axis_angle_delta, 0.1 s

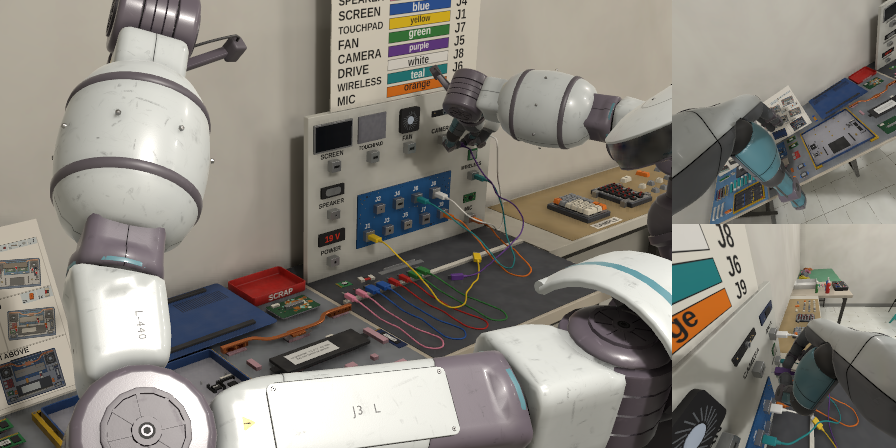R 1012 -535 247, 58 -6 -82, -9 -100 1, 0, tips 24 44 133, 27 71 135, 9 56 78. L 609 461 482, 0 0 -100, -100 0 0, 119, tips 21 14 152, 30 -130 154, 6 -130 154. Base. Camera -397 959 887, 72 -58 -38, -63 -78 1

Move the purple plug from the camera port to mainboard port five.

right position: -1.3 -0.7 0.8; thumb: 0.2 1.2 -0.6; index: 0.2 -1.2 -0.7; middle: 0.0 0.0 0.0
left position: 0.0 0.0 0.0
base: 0.0 0.0 0.0
